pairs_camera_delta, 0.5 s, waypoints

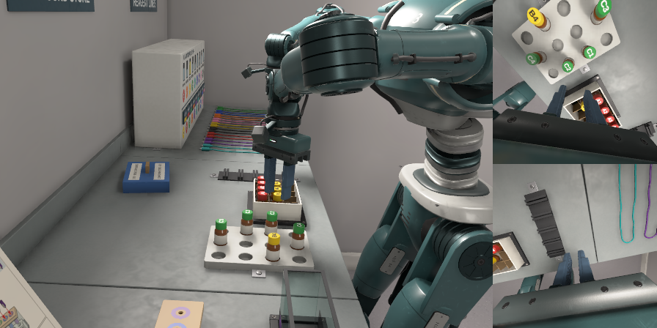R 78 -114 1236, -4 94 33, 3 -33 95, 13. L 63 52 896, -5 95 32, -70 -26 67, 34. Base. Camera 426, 5 -95 -32

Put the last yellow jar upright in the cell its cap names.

R: position x=+0 y=+0 z=+0 | L: position x=-9 y=+44 z=-122 rotation rx=-0.2 ry=+0.0 rz=-0.1
